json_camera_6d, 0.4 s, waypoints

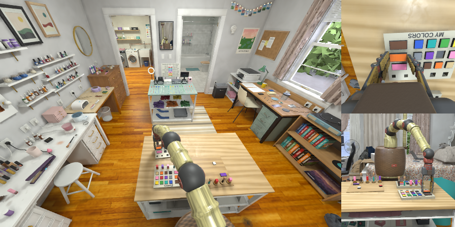R -129 362 1225, 0 79 61, 99 -8 10, 55. Base. Camera 1091, 0 -79 -62
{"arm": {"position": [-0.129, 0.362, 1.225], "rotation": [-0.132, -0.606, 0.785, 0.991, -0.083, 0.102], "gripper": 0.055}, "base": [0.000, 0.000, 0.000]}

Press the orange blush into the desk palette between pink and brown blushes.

{"arm": {"position": [-0.126, 0.362, 1.226], "rotation": [-0.132, -0.606, 0.784, 0.991, -0.083, 0.102], "gripper": 0.046}, "base": [0.000, 0.000, 0.000]}
